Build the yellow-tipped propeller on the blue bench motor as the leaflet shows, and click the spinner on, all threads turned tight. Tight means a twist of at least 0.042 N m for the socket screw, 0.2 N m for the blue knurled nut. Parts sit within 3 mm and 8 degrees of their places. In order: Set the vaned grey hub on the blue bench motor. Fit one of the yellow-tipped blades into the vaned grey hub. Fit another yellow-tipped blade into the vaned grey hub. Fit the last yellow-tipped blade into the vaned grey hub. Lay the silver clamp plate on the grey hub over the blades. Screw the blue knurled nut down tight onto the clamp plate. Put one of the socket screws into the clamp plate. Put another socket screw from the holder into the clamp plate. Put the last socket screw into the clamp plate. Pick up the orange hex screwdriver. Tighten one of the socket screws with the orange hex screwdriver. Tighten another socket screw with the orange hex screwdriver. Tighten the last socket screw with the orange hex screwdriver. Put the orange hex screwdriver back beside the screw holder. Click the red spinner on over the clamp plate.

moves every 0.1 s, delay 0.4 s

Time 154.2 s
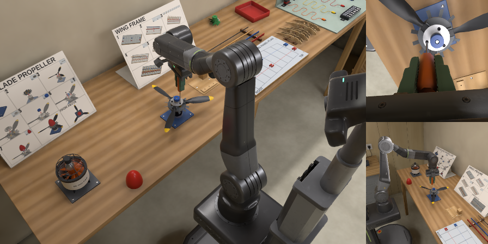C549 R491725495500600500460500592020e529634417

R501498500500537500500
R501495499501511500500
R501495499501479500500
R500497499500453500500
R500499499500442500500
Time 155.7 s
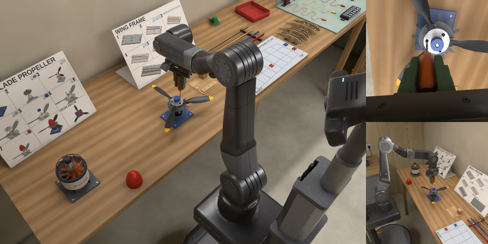C549 R491724495500600500411500545020e529634416

R500499500500440499500
R500500500500440500500
R501500499500440500500
R501499499500440500500
R501499499500440500500
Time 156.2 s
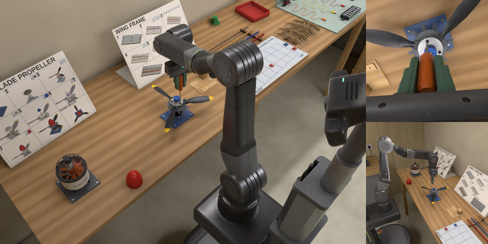C549 R491724495500600500420500440020e529634416

R500500500500440500500
R500500500500440500500
R500499500500440500500
R501499499500440500500
R500499499500440500500
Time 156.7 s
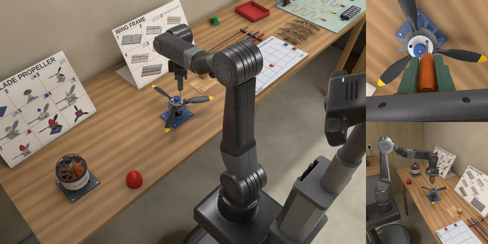C549 R491724495500600500519500402020e529634417

R500500499500444500500
R500503499500464500500
R501505499500486501500
R501504499
hold
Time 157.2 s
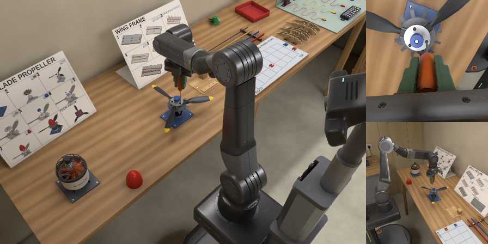C549 R491724495501600500596499472020e529634417

hold
R500502500500525499500
R500502500500550499500
R501502500500560500500
R501502499500561500500
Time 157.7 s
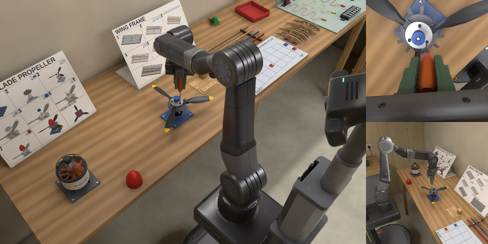C549 R491725495499600500600501494020e529634417

R501502499500562500500
R501502499500561499500
R501502499500561499500
R501502499500561500500
R501502499500562500500
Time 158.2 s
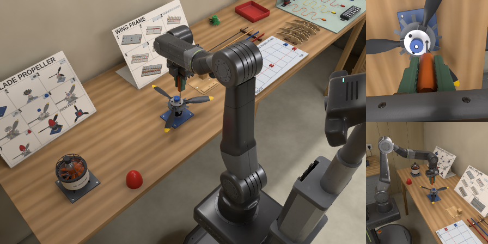C549 R491725495500600500566500425020e529634417

R500502500500562500500
R500502500499561499500
R500502500499561500500
R501502499500561500500
R501502499500561500500
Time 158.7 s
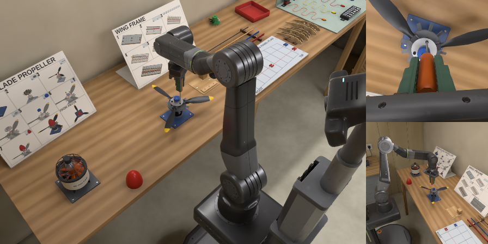C549 R491725495499600501462500408020e529634417

R500502499500562499500
R500502500500562499500
R500502500500561500500
R501502500500561500500
R501502500500561500500
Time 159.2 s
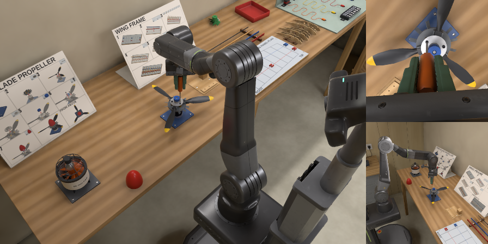C549 R491725495499600500400499504020e529634417

R501502499500561500500
R501502499500562500500
R500502500500562499500
R500502500500561499500
R501501500500557500500
